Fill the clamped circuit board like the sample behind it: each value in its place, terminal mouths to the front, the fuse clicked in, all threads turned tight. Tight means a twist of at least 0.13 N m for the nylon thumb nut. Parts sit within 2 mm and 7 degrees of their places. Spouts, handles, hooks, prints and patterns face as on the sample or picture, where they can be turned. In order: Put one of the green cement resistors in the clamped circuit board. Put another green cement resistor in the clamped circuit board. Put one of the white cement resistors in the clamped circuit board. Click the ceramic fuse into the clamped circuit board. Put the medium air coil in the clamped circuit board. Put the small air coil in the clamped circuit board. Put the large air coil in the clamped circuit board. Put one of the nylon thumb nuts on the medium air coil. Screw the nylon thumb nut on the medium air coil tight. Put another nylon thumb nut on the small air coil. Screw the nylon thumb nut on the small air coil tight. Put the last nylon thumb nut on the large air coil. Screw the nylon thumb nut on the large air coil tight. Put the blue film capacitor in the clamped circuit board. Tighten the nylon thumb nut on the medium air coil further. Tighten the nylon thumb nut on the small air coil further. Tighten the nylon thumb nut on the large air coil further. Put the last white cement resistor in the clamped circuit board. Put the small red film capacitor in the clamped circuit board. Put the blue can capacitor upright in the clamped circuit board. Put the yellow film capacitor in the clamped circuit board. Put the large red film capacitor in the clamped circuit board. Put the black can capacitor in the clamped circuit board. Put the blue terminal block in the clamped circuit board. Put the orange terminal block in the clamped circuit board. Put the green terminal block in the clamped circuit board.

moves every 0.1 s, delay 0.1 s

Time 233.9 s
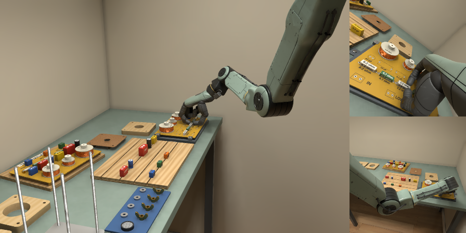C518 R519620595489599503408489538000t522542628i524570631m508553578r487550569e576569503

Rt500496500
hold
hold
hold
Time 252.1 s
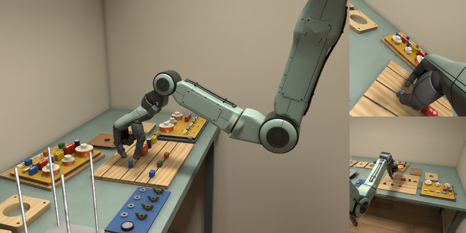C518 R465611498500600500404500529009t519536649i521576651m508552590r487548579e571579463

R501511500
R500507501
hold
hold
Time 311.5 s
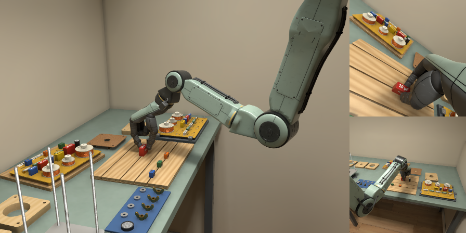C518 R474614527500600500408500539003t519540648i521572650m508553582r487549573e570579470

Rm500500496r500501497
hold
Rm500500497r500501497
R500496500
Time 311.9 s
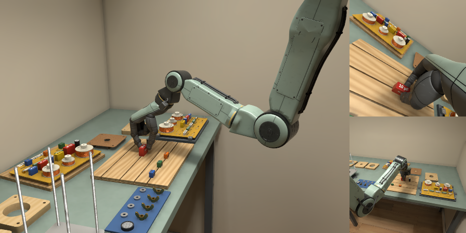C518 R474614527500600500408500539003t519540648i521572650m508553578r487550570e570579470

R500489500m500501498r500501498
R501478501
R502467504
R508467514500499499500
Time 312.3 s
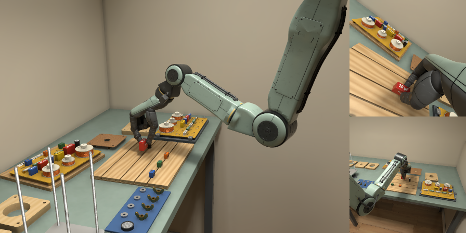C518 R474607527500600500408500539004t519540648i521572650m508554576r487551568e569578471

R517477528
R523488539
R526496543
R526499544499500499500
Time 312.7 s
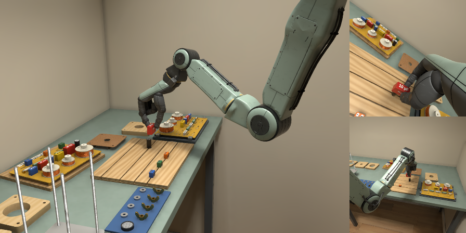C518 R484598543500600500407500538004t519540648i521572650m508554576r487551568e567576479

R526500543
R526500544
R526500544
R526500543
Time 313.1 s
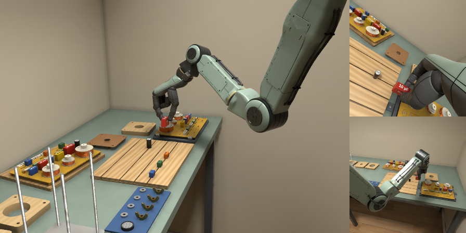C518 R495598562501600499407501538004t519540648i521572650m508554576r487551568e567573489

R526501543
R523508538500499499500
R517520528
R510525516
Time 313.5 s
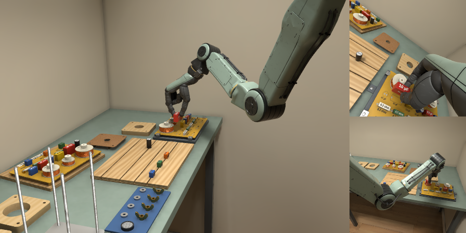C518 R505602579502600498407502537004t519540648i521572650m508554576r487551568e569570499

R504522506
R500514501
R499506499
hold
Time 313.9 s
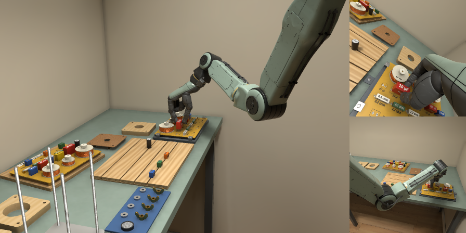C518 R506609581502600498407502537004t519540648i521572650m508554576r487551568e570570499

hold
R500501499
R500503499
R500504500
R500505500
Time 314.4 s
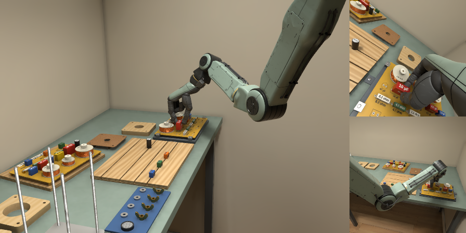C518 R506610580502600499407502537004t519540648i521572650m508554576r487551568e570570498

hold
hold
hold
R500501500
R500502500
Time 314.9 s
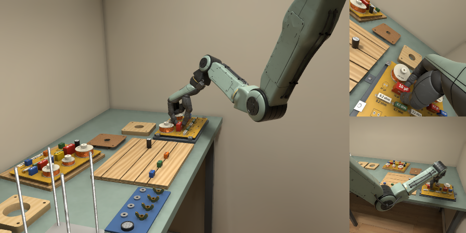C518 R506611580502600499407502537004t519540648i521572650m508554576r487551568e570570498

R500502500
hold
hold
Rt501505499i501495499
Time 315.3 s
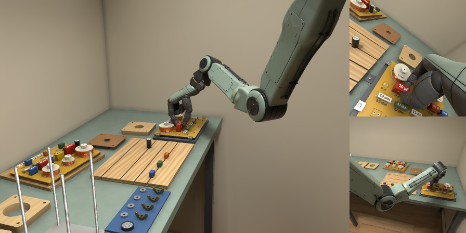C518 R506612580502600499407502537005t520539649i521572650m508554576r487551568e570570498

Rt501500500i500499500
Rt500499500i500501500
hold
Rt500499500i500501500
Ri500501500
Rt500498500i499502500
hold
Ri500502500m500500501r500500501
Rm500499506r500498506
Rm500499505r500499506
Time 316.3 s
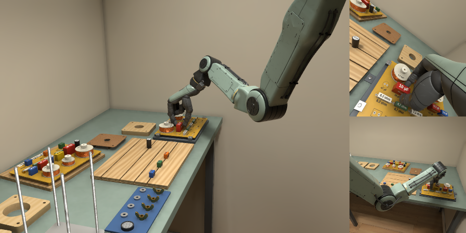C518 R506612580502600499407502537009t519536649i521576650m508553578r487550570e570570498

Ri499501500m500499509r500499507
Rm499501505r500499506
Rm499501505r500499505
Rm500500503
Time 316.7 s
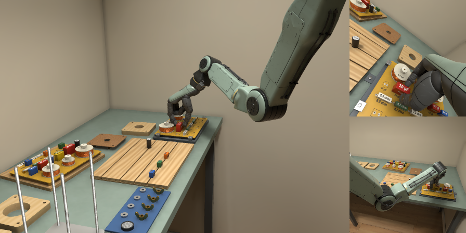C518 R506612580502600499407502537010t519536649i521577650m508553586r487548578e570570498

R500496499m500500503
R499490499500499500500m500500502
R496484494500498500500m500500502
R490479485500498501500
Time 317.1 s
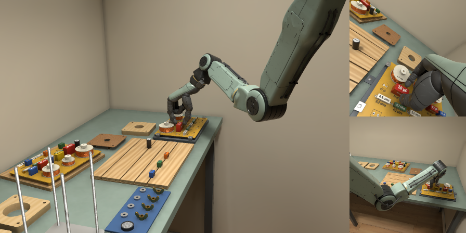C518 R505608579502600499407502536010t519536649i521577650m508553589r487548579e569570498

R483482476
R477491467500498500500
R474498462
R473500461500498500500
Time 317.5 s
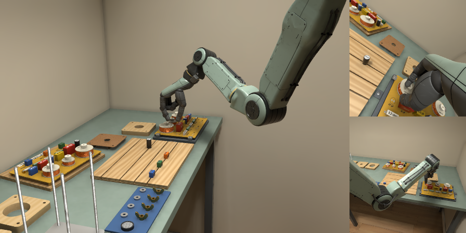C518 R497603568501600499406501533010t519536649i521577650m508553590r487548579e568572494

R472499462
R473499461500499501500
R475499463500498501500
R477500467
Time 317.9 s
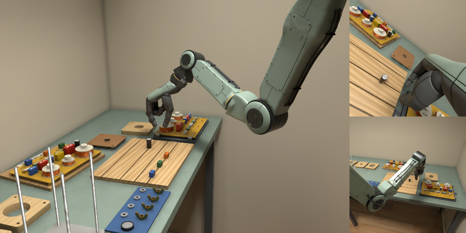C518 R484602549501600500405501531010t519536649i521577650m508553590r487548579e566575483

R481500474500498501500
R487500482
R492499489
R497500496500499500500
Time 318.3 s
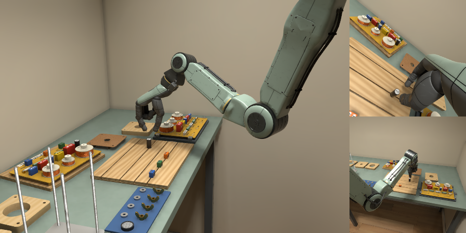C518 R478602540500600500404500529010t519536649i521577650m508553590r487548579e565576479

hold
R500500500
hold
R500502499
R500506499499499500500
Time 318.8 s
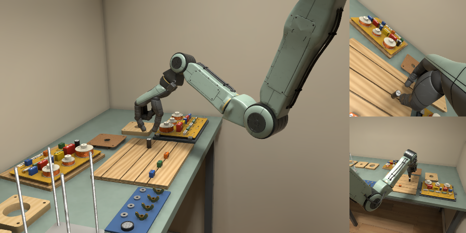C518 R477602540500600501404500529010t519536649i521577650m508553590r487548579e565576479

R499511498
R499514498
R500516498
R500515499
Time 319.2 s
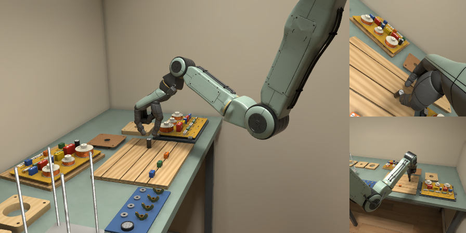C518 R477607539500600500404500528010t519536649i521577650m508553590r487548579e566576478

R500512499
R500509500
R500505500
hold
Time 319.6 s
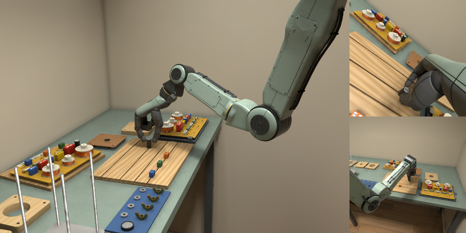C518 R477613539500600499404500528010t519536649i521577650m508553590r487548579e567577477

hold
hold
Rt500503500i500496500
Rt500505500i500495500
Ri501495500
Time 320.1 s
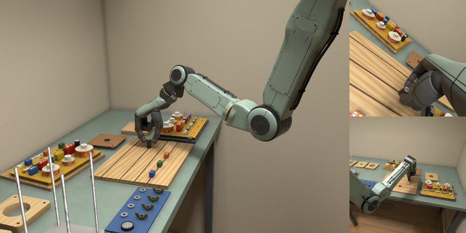C518 R477613539500600500404500528006t519538649i521574650m508553590r487548579e567577477

Rt500505500i501494500
Rt501503499i501496499m500500499
Rt501506498i501493498m500500497r500500498
Rt501510497i501490496m500499496r500500496
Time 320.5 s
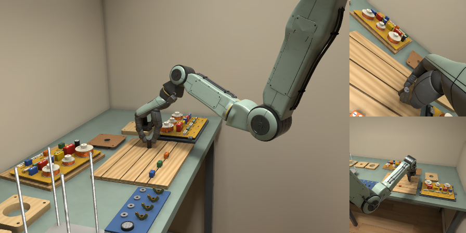C518 R477613539500600500404500528004t520539649i521572651m508553589r487548579e567577477

Rm500500496
Rt501511497i502490497m500500496r500500496
Rm500500496r500500497
Rm500500496r500500497
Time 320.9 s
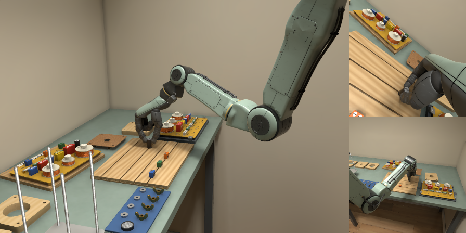C518 R477613539500600500404500528003t520540649i522572650m508553584r487548574e567577477

Rm500500496r500501497
hold
Rm500500496r500501497
hold
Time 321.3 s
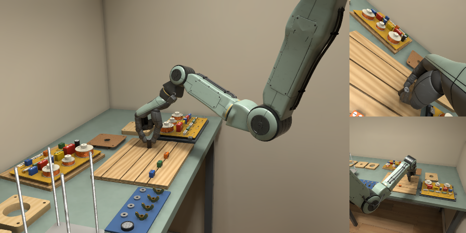C518 R477613539500600500404500528003t520540648i522572650m508553579r487549570e567577477

R500496500m500501497r500501498
R500489500
R501478501m500501499r500502498
R503468503
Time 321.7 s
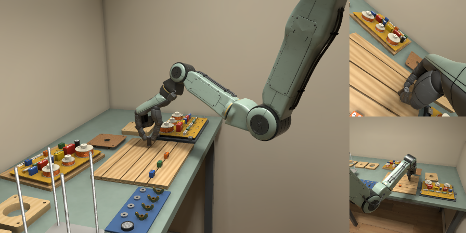C518 R477609539500600500404500528003t520540648i522572650m508554576r487550569e567576477

R510468511500500500500
R520477524
R529487534
R532495537
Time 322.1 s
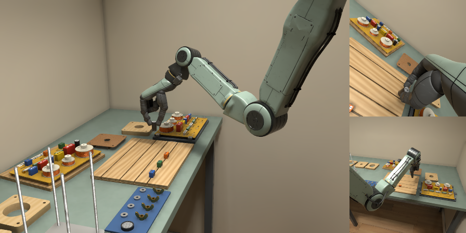C518 R485597548500600500404500528004t520540648i522572650m508554576r487552567e566575484

R532500538500501500500
R533502538
R529509532
R520520524
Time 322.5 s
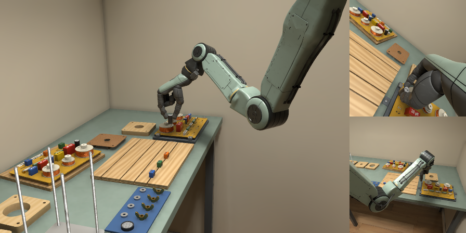C518 R499599564499600500404499529004t520540648i522572650m508554576r487552567e569573491

R512526514
R505523505
R501514500
R500505499
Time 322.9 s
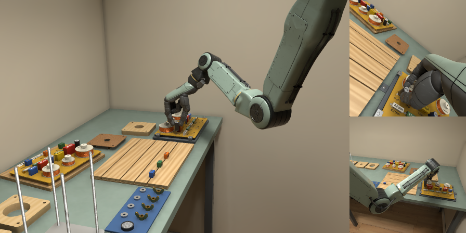C518 R502608568500600500404500529004t520540648i522572650m508554576r487552567e571573491

hold
hold
R499501500501500500500
R500502500
R500504499
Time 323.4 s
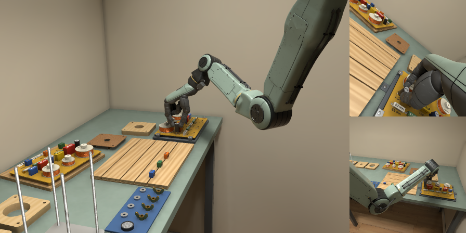C518 R502609568500600501404499529004t520540648i522572650m508554576r487552567e571574490

R500505500
R500503500
R500501500
Rt502511497
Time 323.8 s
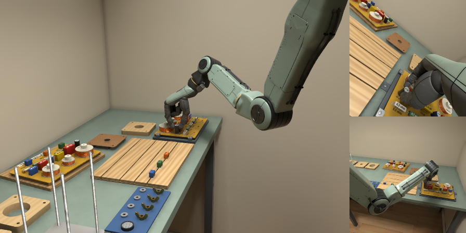C518 R502610568500600501404500529004t520540648i522572650m508554576r487552567e571574490

hold
hold
R500501500
R500502500
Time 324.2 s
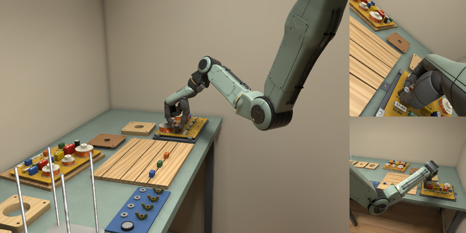C518 R502610568500600501404499529003t520540648i522572650m508554576r487552567e571574490

hold
hold
Rt501508498i500492498
Rt500503499i500497499
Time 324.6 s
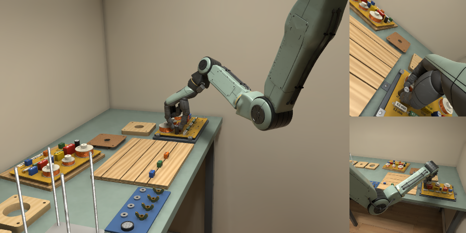C518 R502611568500600501404500529003t520540648i522572650m508554576r487552567e572574490

Rt500499500i501500500
Ri501501500
Rt500499500i500501500
hold
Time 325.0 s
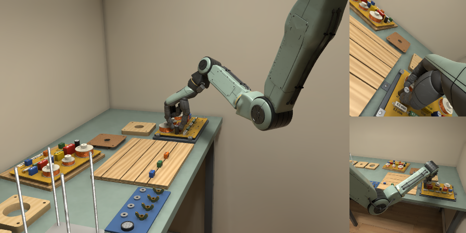C518 R502611568500600501404499529006t520538649i522573651m508554576r487552567e572574490

Rt500497500i499503500
hold
Ri500503500m500500501r500499501
Ri500501500m500499506r500498506
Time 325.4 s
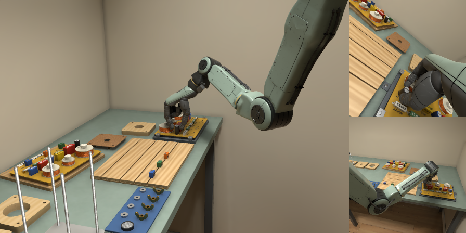C518 R502611568500600501404499529009t520536649i521576651m508554576r487552567e572574490

Rm500499505r500497508
Ri499500500m500499508r500497508
Rm500500505r500499506
Rm500501505r500500504
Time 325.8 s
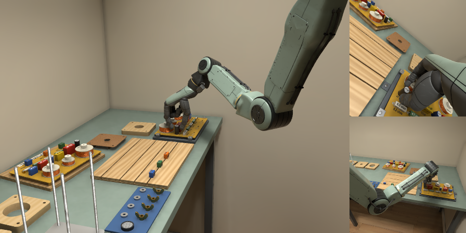C518 R502611568500600501404500529010t520535649i521577651m508552583r487548576e572574490

Rm500500503
Rm499500503r500500502
R500494500r500500501
R500488500m500500502
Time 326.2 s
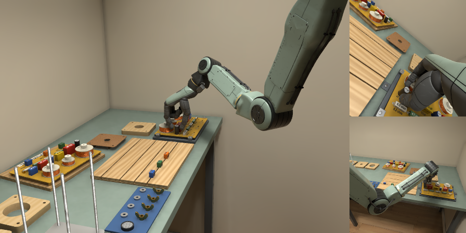C518 R502611568500600501404500529010t520535649i521577651m508553587r487548579e572574490

R500483500
R500482499m500500501
R500488500
hold
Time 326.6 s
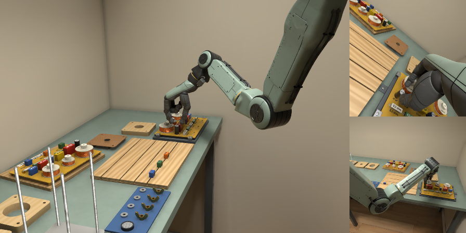C518 R502604568500600501404499529010t520535649i521577651m508553589r487548580e571573491

hold
hold
R498500492i500497499
R496500482500501500500t500506499i501492498m500500499r500500499
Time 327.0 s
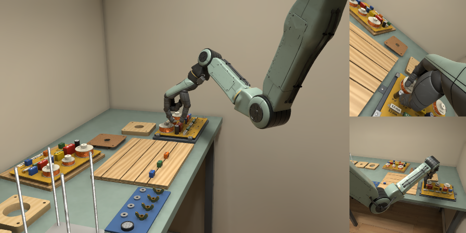C518 R502603567500600501404499529010t520535649i521577650m508553589r487548580e571574490

R493500470t500501500i500498500m500500501r500500501
R491500460500501500500t500504499i500496499m500499500r500500499
R490500453t500499501i500503501m500500501r500500501
R489500450499501500500
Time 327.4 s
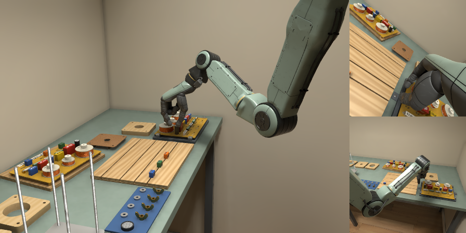C518 R498603550500600501405499530004t520539648i521572649m508552589r487548579e574577479

R488500449499501500500
R488501449500501500500
R488501449500501500500
R489500449499501500500
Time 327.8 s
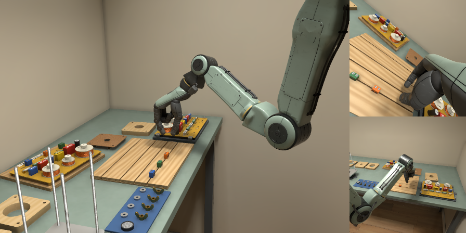C518 R494603530500600502405499532007t520537649i521575650m508553590r487548580e578580468

R489500449
R488500449499501500500
R488500449
R489500450
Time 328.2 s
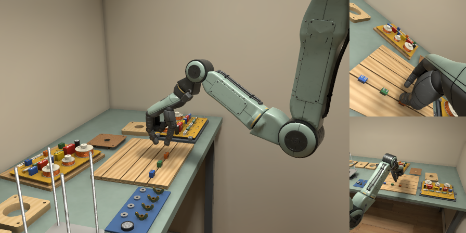C518 R488603504500600501406500534007t520537649i521575650m508553590r487548580e585581458

R490501453499501501500
R491503458
R493507471499501500500
R496509483
